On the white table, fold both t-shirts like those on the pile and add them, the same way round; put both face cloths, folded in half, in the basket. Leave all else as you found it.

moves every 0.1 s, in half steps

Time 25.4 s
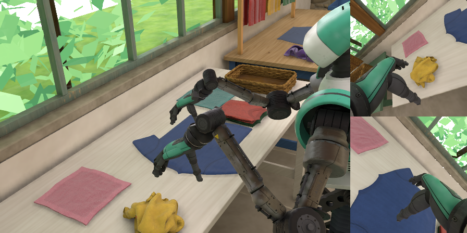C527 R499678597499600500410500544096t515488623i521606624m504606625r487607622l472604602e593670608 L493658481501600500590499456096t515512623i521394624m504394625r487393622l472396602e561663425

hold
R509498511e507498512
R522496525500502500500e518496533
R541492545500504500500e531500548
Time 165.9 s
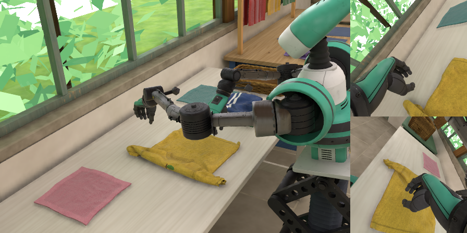C527 R531685594500600500430500429025t515527624i521566625m504567626r487567621l473569610e615657656 L460685622493598516539517410024t515473624i521433625m504434625r487433621l472431609e507635517

B497504500
B489512500
B480523500
B474531500
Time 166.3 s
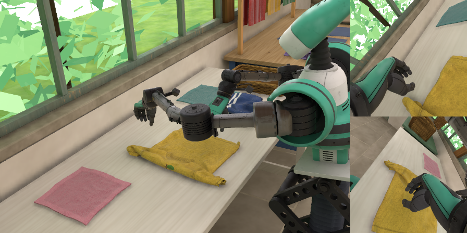C527 R531686589500600499430499429025t515527624i521566625m504567626r487567621l473569610e616657650 L460686618494599515539516409024t515473624i521433625m504434625r487433621l472431609e508635511

B471535499
B471534499
B475529500
B483520500
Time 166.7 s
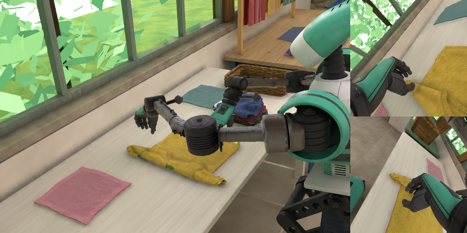C527 R534685570500600500429500429024t515527624i521566625m504567626r487567621l473569610e618657633 L463685598493598516539517410024t515473624i521433625m504434625r487433621l472431609e510635493

hold
hold
L500504508
hold
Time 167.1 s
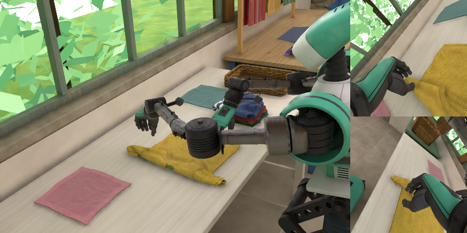C527 R534685568500600500429500429024t515527624i521566625m504567626r487567621l473569610e619657630 L463686597493599516539517409024t515473624i521433625m504434625r487433621l472431609e511635491

R500498496
hold
hold
hold
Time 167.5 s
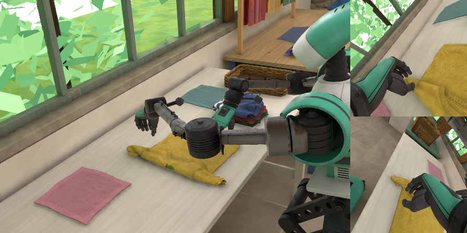C527 R534685567500600500429500429024t515527624i521566625m504567626r487567621l473569610e618657630 L463685596493599516539517410024t515473624i521433625m504434625r487433621l472431609e511635491

hold
hold
hold
R488504505500502500500t500502500i500499500m500499500r500499500l500499500 L512504505498504500500t500499500i500501500m500501500r500501500l500501500
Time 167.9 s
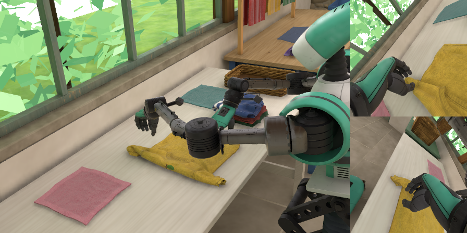C527 R534685568500600500429500429024t515527624i521566625m504567626r487567621l473569610e618657630 L463685597493599516539517409024t515473624i521433625m504434625r487433621l472431609e511635491

R475510514500506500500t500506498i500497499m500498499r500498500l500498500 L523512513494508498500t500494499i500503499m500502499r500502500l500502500
R462518524500508500500t500501500i500499500m500499500 L535522524492514498500t500499500i500501500m500501500l500502500
R454524527500510500500t500504499i500498499m500498499r500498500l500497500 L538528528490516497500t500496499i500502500m500502500r500503500l500503500
R454528525500512500500t500498501i500500501m500498500 L539534524488518497500t500501501i500500501r500502500
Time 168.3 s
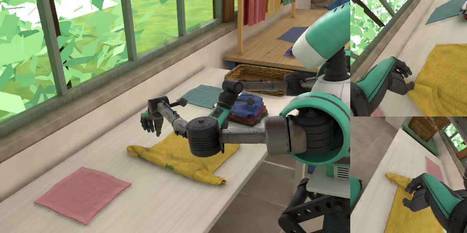C527 R527689572500600500426500433020t515530624i521564625m504565625r487565621l472567610e616658628 L470689600496599511531512406019t515469624i521435625m504435625r487435621l472433609e512636495

R459530521502512500500t500501500i500499500m500499500r500498500l500497500 L535534522488520497500t500499500i500501500m500501500r500502500l500503500
R465534518502512500500t501508498i500496499m500498500 L529538518488520497500t501492498i500504499m500502499
R471538514502512502500t500502500i500497500m500497500r500498500 L523540513488518497500t500499500i500502500m500501500r500502500
R477542511500510502500t500502500i500498500m500499500 L516542507492514498500t500497500i500502500m500501500
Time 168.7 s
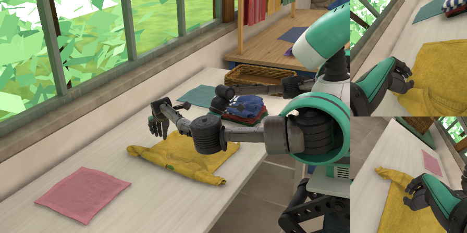C527 R520696576500600500420500439012t516535623i521561625m504563625r487563621l472564610e613660626 L476697604499600503519503402012t516465623i521438625m504437625r487437621l472436609e516640504

R484542507500508502500t499496502i500501501m500499501r500498500l500499500 L512544503494510498500t499503501m500501500l500501500
R488546505t500499500i500499500m500499500 L508548499t499500500
R490548501t500506498i500496499m500497499 L504548498t500495498i500504499m500502499
R494542500t500502500i500499500m500499500 L502540498t501500500i501500500m500499500
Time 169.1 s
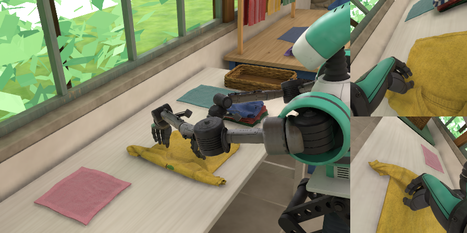C527 R516705577500600500418500442011t515534623i521560625m504561625r487561621l472563610e613664624 L478707604500600500514500401011t515465623i521439625m504438625r487438621l472437609e518644507

R498532498500500500500t500505499i500498499m500499499 L500528498t501496499i500502499m500501500
R500516500t501507498i500497499m500498499 L502514500t501494498i500503499m500502500
Rt500497501i500501501m500500501 Lt501491498i499504499
Rm500501501 Lt500494498
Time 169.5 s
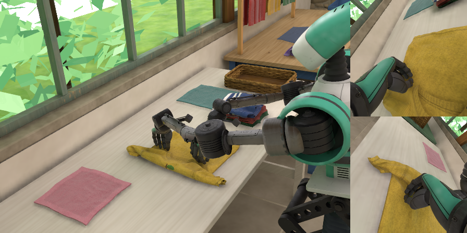C527 R516709577500600500418500442004t516539622i521558624m504559624r487561621l472563610e613665623 L478711604500600500514500401002t516459622i521443624m504440624r487438621l472437609e519646508

R500500500 Lt499508503i500497502m500499501
L498500498m500499501
R496500494 L495502492
R491500485 L491504485
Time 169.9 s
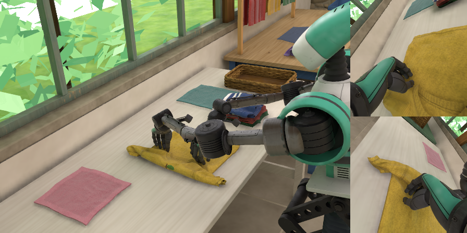C527 R516710577500600500418500442012t515533624i521560626m504561625r487561621l472563610e613665623 L477711603500600500514500401011t515466624i521440626m504439625r487438621l472437609e519646507

R484500475 L487502477
R480500471 L482502473e489494479
R480498469 L478500469
R480498469 L478498469
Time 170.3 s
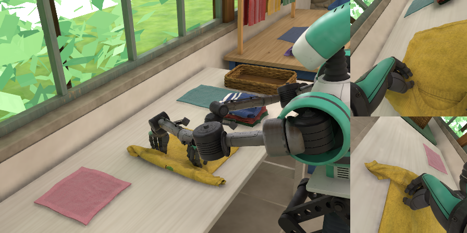C527 R512710571500600500418500442012t515533624i521560626m504561625r487561621l472563610e608666619 L474712598500600500514500401011t515466624i521440626m504439625r487438621l472437609e517646503

R478500469 L478498471
R478500469 L478500471
R478500469 L480500471
R478498469e473494482 L480498469
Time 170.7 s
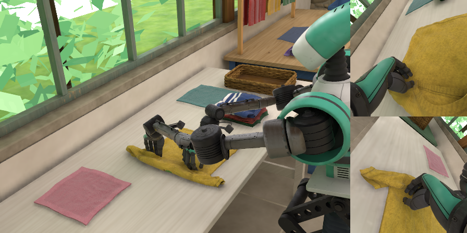C527 R507710565500600500418500442012t515533624i521560626m504561625r487561621l472563610e602666615 L469712592500600500514500401012t515466624i521440626m504439625r487438621l472437609e515646499

R478498469 L480498471
R478498471 L478500469
R478500469 L478500471
R478500469 L476498470
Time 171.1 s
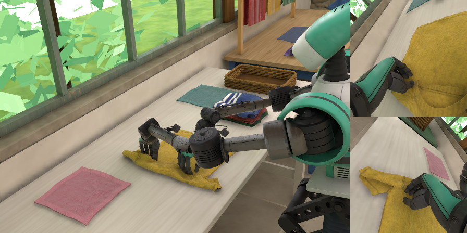C527 R503710559500600500418500442012t515533624i521560626m504561625r487561621l472563610e597665611 L465712586500600500514500401012t515466624i521440626m504439625r487438621l472437609e514647495

R478498469 L478498471
R480498471 L480498471
R483498477 L484498475
R489500483 L487498483
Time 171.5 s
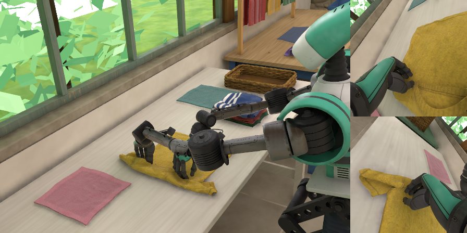C527 R498710553500600500418500442012t515533624i521560626m504561625r487561621l472563610e592665606 L461711580500600500514500401012t515466624i521440626m504439625r487438621l472437609e513647493

R495500492
L498500498
R500498500
hold
R502498500t500497500i500503500m500502500r500503500l500502500 L502498502t500502500i500498500m500498500r500499500l500498500
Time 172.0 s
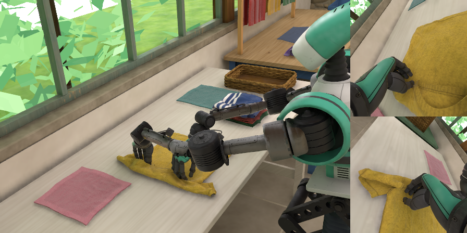C527 R498709552500600500418500442012t515533624i521560626m504561625r487561621l472563610e591665605 L460711579500600500514500401012t515466624i521440626m504439625r487438621l472437609e513647492

R506490506m500503500 L506488506t500503500i500497500r500498500
R511480517t500498500m500502500 L511478515t500502500i500498500
R516470527500502500500t500495500i500505500m500505500r500505500l500505500 L517470517500496502500t500506500i500494500m500494500r500494500l500494500
R520468535500506500500t500498500i500502500m500502500r500502500l500503500 L521466515500492500500t500502500i500498500m500498500r500498500l500498500e491476483
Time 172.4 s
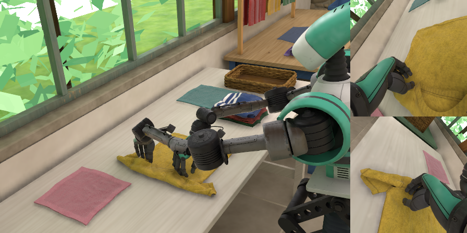C527 R500706555500600500418500443019t515530624i521564626m504564625r487565621l472566610e593664608 L462708581500600500515500401018t515470624i521436626m504436625r487436621l472434609e513645492

R521472543500510500500t500493500i500506500m500507500r500506500l500507500 L520464507500486500500t500507500i500494500m500494500r500494500l500494500
R521476547500514500500t500498500i500502500m500502500r500502500l500502500 L518466501500480500500t500502500i500499500m500499500r500499500l501499500
R521478551500516500500t500493500i500507500m500507500r500507500l500506500 L520472497500476500500t500507500i500494500m500493500r500494500l501493500
R519480553500516498500t500498500i500502500m500501500r500502500l500501500 L522472495500476500500t500501500i500499500m500499500r500499500l500499500
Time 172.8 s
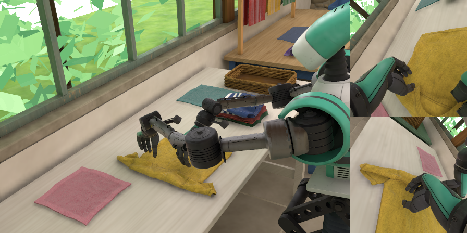C527 R504701564499600500413499450029t515525624i521569626m504569625r487570621l472572610e599663615 L465701582500600500528500404028t515475624i521432626m504431625r487431622l473429609e511640486

R519482555500514498500t500493500i500506500m500506500r500506500l500506500 L524476494500476498500t500506500i500494500m500494500r500494500l500494500
R518484557500514500500t500498500i500501500m500501500r500501500l500502500e530488532 L522478493500476498500t500501500i500498500m500499500r500499500l500499500
R518486557500516500500t500493500i500506500m500507500r500506500l500507500 L522482493500476500500t500507500i500493500m500493500r500493500l500494500
R516488557500516500500t500499500i500502500m500502500r500502500l500502500 L522486493500476500500t500501500i500499500m500499500r500499500l500499500
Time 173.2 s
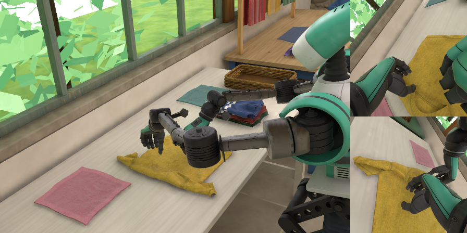C527 R508697576500600500408500460040t515519624i521574626m504574625r487575621l472577610e606661621 L470697581500600500544500410037t515479624i521426626m504427626r487426622l472424610e509636481

R516492557500516500500t500494500i500507500m500507500r500507500l500506499 L521490491500476500500t500506500i500494500m500494500r500494500l500494500
R514496557500516500500t500499500i500502500m500501500r500502500l500501499 L521494491500476498500t500502500i500499500m500499500r500499500l500499500
R513500555500518498500t500493500i500506500m500506500r500506500l500505500 L521494491500476498500t500507500i500494500m500494500r500493500l500494500
R511502555500520498500t500498500i500501500m500501500r500501500l500502500 L520494493500476500500t500501500i500499500m500499500r500499500l500499500
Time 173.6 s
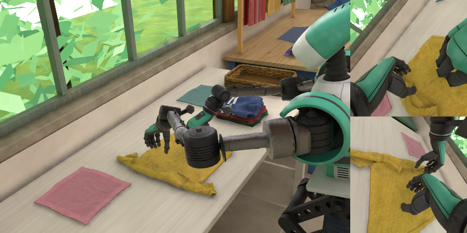C527 R511697587500600500404500471049t515515624i521579626m504579625r487580622l472582609e612661625 L474695579500600500558500419047t515484625i521422626m504422626r487422622l472420610e509634477

R509506555502522500500t500493500i500506500m500506500r500506500l500506500 L520494493500474500500t500506500i500494500m500494500r500494500l500494500
R508510557502522500500t500498500i500502500m500502500r500502500l500502500 L521494491498474500500t500502500i500498500m500499500r500499500l500498500e498488500
R507514555500522500500t500493500i500507500m500507500r500507500l500506500 L523494491498476500500t500507500i500493500m500493500r500493500l500494499
R503516556500522500500t500498500i500502500m500502500r500502500l500502500 L523496491500476500500t500502500i500499500m500498500r500498500l500499499
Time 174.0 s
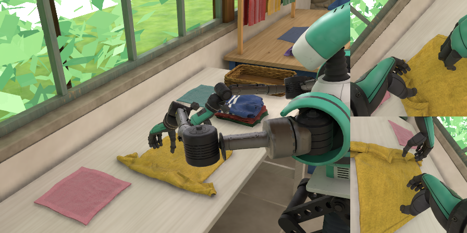C527 R513699599500600500401500486060t514509624i521584626m504584625r487585622l472587609e617661628 L478694578500600500572500430056t515489625i521417626m504417626r487417622l472415610e509632477

R501520556500522500500t501493500i500507500m500507500r500507500l501503500 L523498489500476500500t500507500i500494500m500493500r500494500l500495499
R501522556500520500500t501497500i500503500m500503500r500503500 L521498489500478498500t500503500i500498500m500497500r500498500l500497500
R499520544500516500500t500493500i500507500m500507500r500507500l500506498 L516498493500482498500t500508500i500492500m500493500r500492500l501496500
R500514530502512500500t500495500l499506498 L512498495500486500500t500511500i500489500m500489500r500489500l500491496
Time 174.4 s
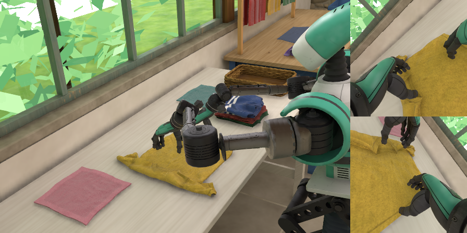C527 R513703610500600499400500500072t515504625i521591626m504590625r487591622l473591608e619662628 L482694576500600501582500442068t515495625i521412626m504411626r487411622l472409609e509633476

R499508516 Lt500511500i500489500r500489500
L502500498i500494499l500493497
R500500500500500500500t500499500 Ll499495498
Lm500499500
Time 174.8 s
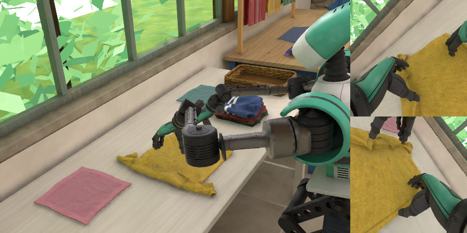C527 R513704612500600500400500503079t515499625i521594626m504594625r487595622l472596607e620662628 L483694576500600500583501445089t515506625i521401626m504402626r487400622l473403606e509633477

hold
Lt501503499i500495498m500497499
Lt501513495i500484493m500489495r500494498l500497499
Lt500523489i500476487m500480490r500483493l500493496
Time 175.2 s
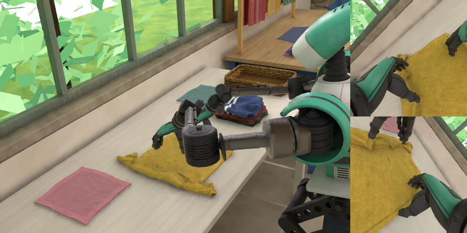C527 R513704612500600500400500503080t515499625i521594626m504594625r487595622l472596607e620662628 L483694576500600500583500445096t515510623i521395623m504397624r487399621l472400605e509633477

Lt500525486i500477486m500479489r501478489l499484489
Lt498517487i500487490m500481488r501480488l498478482
Lt499508492i500492493
Lt500503496m500493495r500491493
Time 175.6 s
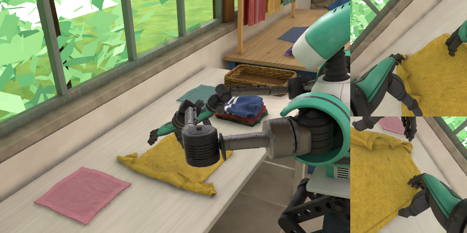C527 R513704612500600500400500503080t515499625i521594626m504594625r487595622l472596607e620662628 L483694576500600500583500445096t514535608i521372609m504373610r488375609l470379589e509633477

Lt501501498i500498498l499496495
R500498500500502500500m500501500 L500502500
R496498498500506500500 L498510500
R492500494500512500500t500499500i500501500m500501500r500501500l500501500 L496522498
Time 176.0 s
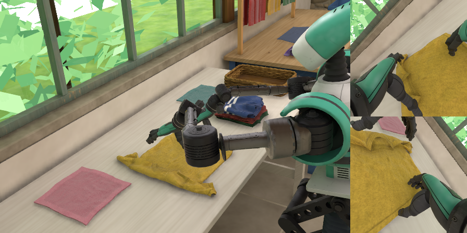C527 R512704612500600500400500505080t515499625i521594626m504594625r487595622l472596607e619662628 L483695576500600500583501445096t515536606i521370607m503370608r488369605l470377585e509633477

R491502491500518500500e488500493 L492536496
R489504489500522500500t500499500i500502500m500501500r500502500e487502491 L490546495
R489504491500526500500e485504489 L490550495500500500500
R492510494500526500500t500499500m500501500l500502499 L492552494
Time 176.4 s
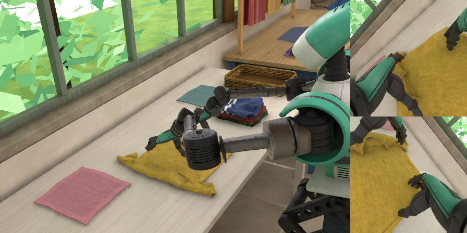C527 R510705610500600500402500520083t515498624i521596626m504595625r487596622l472595607e617663626 L481703575500600500583500445096t515536606i521370607m503370608r488369604l470376585e509636477

R496512496502522500500 L492550494
R498516498502518500500 L494550494
R498518498 L496538496
R500520498500504500500 L498528496
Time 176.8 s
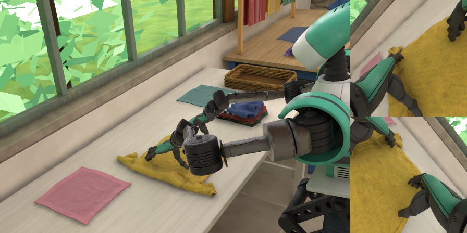C527 R509708609500600500405500532084t515497624i521596626m504596625r487597622l473595607e615665624 L480713573500600500583500445096t515536606i521370607m503370608r488369604l470376585e510641478

R502512500
Le498496502
L502498500
L502500500
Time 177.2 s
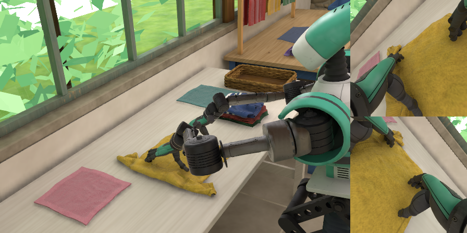C527 R510710609500600500405500532084t515497624i521596626m504596625r487597622l473595607e615666624 L480715573500600500583500445096t515536606i521370607m503370608r488369604l470376585e510641478

hold
R500500500
R500502500
R500504500
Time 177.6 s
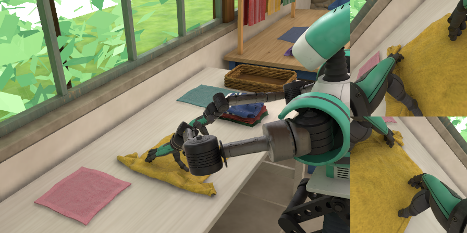C527 R509710609500600500405500532084t515497624i521596626m504596625r487597622l473595607e615665624 L480715573500600500583500445096t515536606i521370607m503370608r488369604l470376585e510641478

hold
hold
hold
R500502498
R500504498
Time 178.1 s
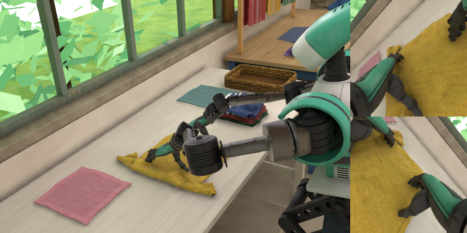C527 R509710609500600500405500532084t515497624i521596626m504596625r487597622l473595607e615666624 L480715573500600500583500445096t515536606i521370607m503370608r488369604l470376585e510641478

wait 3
R502502500m501501500
hold
Ri500500499
R500502500
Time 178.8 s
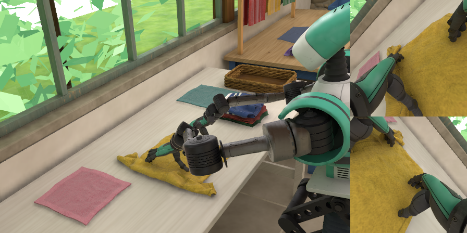C527 R510711609500600500405500532084t515497624i521596626m504596625r487597622l473595607e615666624 L480715573500600500583500445096t515536606i521370607m503370608r488369604l470376585e510641478

hold
hold
R500502500
R500504500
Rm500501500
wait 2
R504504504 L496502498500506500500
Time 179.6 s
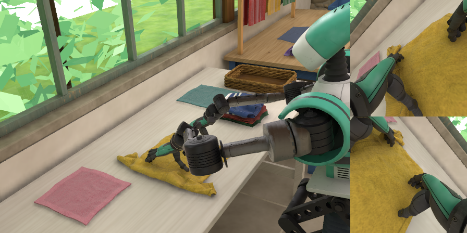C527 R509711609500600501405500532084t515497624i521596625m504596625r487597622l473595607e615666624 L480715573500600500583500445096t515536606i521370607m503370608r488369604l470376585e510641478

R505502508 L495504492500512500500
R509502515 L491504485500516500500
R511504517 L489504483500518500500
R513504519m499500501 L487502483
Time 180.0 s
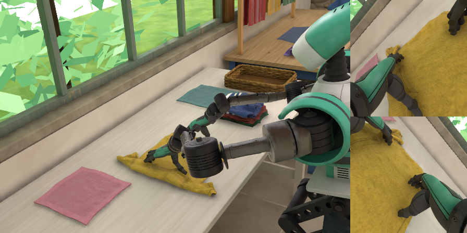C527 R511711611500600500405500532085t515497624i521596625m505597625r487597622l473595607e617666625 L478716571500600500577500436096t515536606i521370607m503370608r488369604l470376585e510641474

R515502519 L487500483500504500500
R515504521t500501500m499499501 L489498483
R513504521m499498500 L489500481
R513504521 L487500481
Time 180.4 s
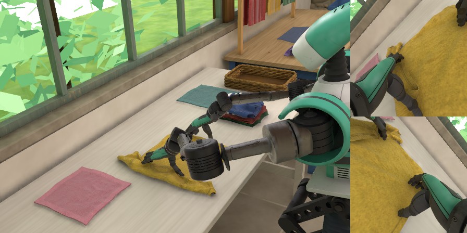C527 R513711615499600500405499532084t515498624i521596625m504598625r487597622l473595607e620665626 L476716567500600500576500435096t515536606i521370607m504370608r488369604l470376585e510640471

R515504521m499497500 L485500481
R513504521t500499500 L487500483
R513504521 L487500481
R513504521 L487500481
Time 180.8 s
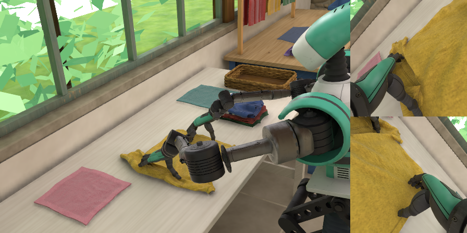C527 R516711619500600500405499532084t515497624i521596625m504597625r487597622l473595607e623665628 L473716563500600500576500435096t515536606i521370607m504370608r488369604l470376585e510640468

R515502521m499498501 L487500481e501490488
R515504521 L487500481
R515504521 L487498483
R513504519m499499500 L489500483
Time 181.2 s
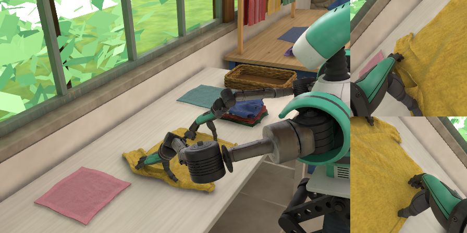C527 R518711622499600500405499532084t515497624i521596625m504596626r487597622l473596607e626664629 L471716560500600500576500435096t515536606i521370607m504370608r488369604l470376585e510639466

R513504521 L487500481
R513504521 L487500481
R513504521 L487500481
R515504521m499500500 L487500483
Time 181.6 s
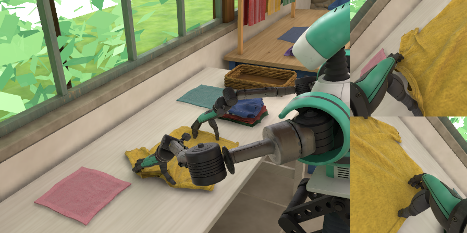C527 R520711626499600501405499532084t515497624i521596625m504596625r487597622l473596607e629663630 L468716556500600500576500435096t515536606i521370607m504370608r488369604l470376585e511638463

R515504521 L487500483
R511504517t499501500 L491498485
R507504510 L493498490
R506504506
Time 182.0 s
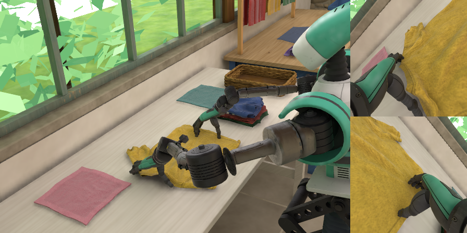C527 R522711629499600501405499532084t515497624i521596625m504596625r487597622l473596607e631662631 L466716553500600500576500435096t515536606i521370607m504370608r488369604l470376585e511638461

hold
hold
hold
hold
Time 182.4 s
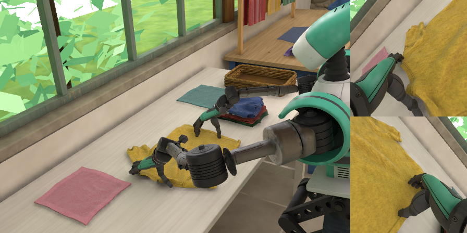C527 R523711629500600501405499532084t515498624i521596625m504596625r487597622l473596607e631662631 L466715553500600500576500435096t515536606i521370607m504370608r488369604l470376585e511638461

Rm500499501
R500498502e498492504 L500492500
R502484502 L500478496
R502470500 L500462492
R502458498500502500500 L505450488
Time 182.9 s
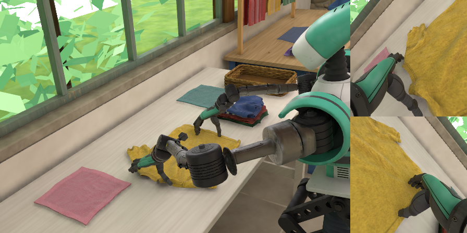C527 R523708630500600500405500532083t515498624i521596625m504596626r487597622l473596607e631660632 L466712552500600500576500435096t515536606i521370607m504370608r488369604l470376585e511637459

R504456498500504500500t500501500i500498500m500501499r501496500l500498501 L511448489t500499501i500500501r500503502l500500501
R508458497500508500500t501505501i500495501m500500499r501494500l500496502 L517456487500498500500t500496503i500502502m500501501
R516462497500512500500t500501500i500497501m500499500r500499500l500498501 L525464486t500496504i500504504m500504504r500504504l501502503
R524466494500514500500t500504500i500495500m500495500r500497500l500498501 L533468484500496500500t500498502i500502501m500501501e505482476
